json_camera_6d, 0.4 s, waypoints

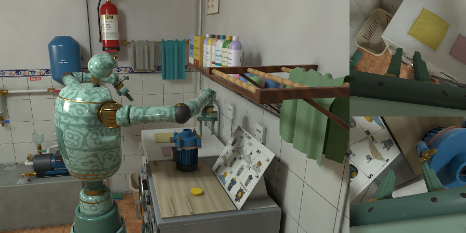R 177 89 1669, 0 96 28, -100 -3 8, 52. L -319 -126 2192, 55 67 49, 47 24 -85, 22. Base. Camera 797, 0 -96 -28
{"right": {"position": [0.177, 0.089, 1.669], "rotation": [-0.082, 0.282, -0.956, -0.997, -0.027, 0.077], "gripper": 0.052}, "left": {"position": [-0.319, -0.126, 2.192], "rotation": [0.693, -0.698, 0.183, 0.467, 0.241, -0.851], "gripper": 0.022}, "base": [0.000, 0.000, 0.000]}

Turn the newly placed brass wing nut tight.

{"right": {"position": [0.169, 0.100, 1.631], "rotation": [-0.082, 0.293, -0.953, -0.997, -0.020, 0.079], "gripper": 0.052}, "left": {"position": [-0.319, -0.126, 2.191], "rotation": [0.693, -0.698, 0.182, 0.467, 0.242, -0.851], "gripper": 0.022}, "base": [0.000, 0.000, 0.001]}
